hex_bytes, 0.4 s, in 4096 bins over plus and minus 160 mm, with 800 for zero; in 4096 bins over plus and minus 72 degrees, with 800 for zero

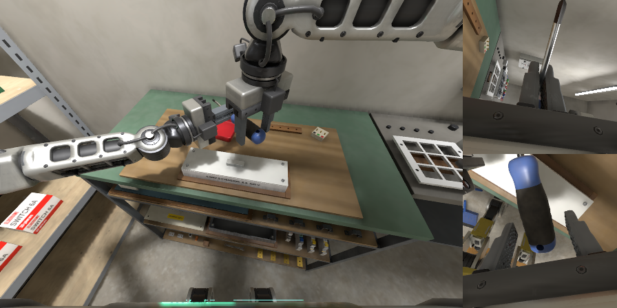R 48 254 272, 0 100 0, 81 0 58, 61. L 5 260 365, 81 0 58, -3 -100 4, 5. Base. Head 0 50. Camera 451, 0 77 64, 100 0 0

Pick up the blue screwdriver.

8167F67828008008007317FA7FD7F880480475EFFF800800800800800
